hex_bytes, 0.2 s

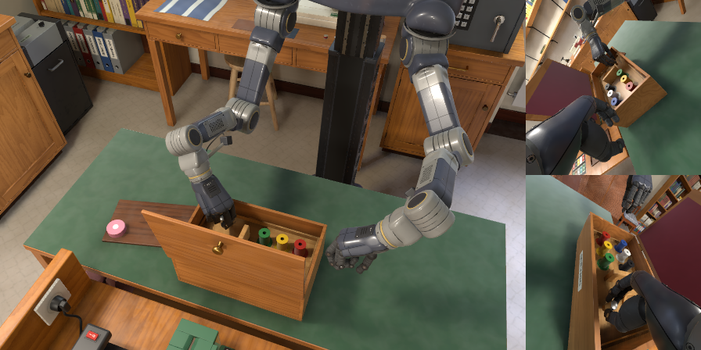R -119 931 679, 0 100 -1, 62 -1 -79, 10, tips 16 33 124, 24 58 125, 7 60 125, -10 42 56, -22 42 51. L 178 853 493, -7 98 -19, 93 0 -35, 30, tips 15 -24 124, 24 -70 126, 6 -69 125, -10 -40 66, -22 -39 60. Base. Camera 1040, -1 75 67, 100 2 0

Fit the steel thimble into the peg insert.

80080481A800800800FFF800800800800800800800800800800800800800800800800800800800800800AFB800800800800800800800800800800800800800800800800800800
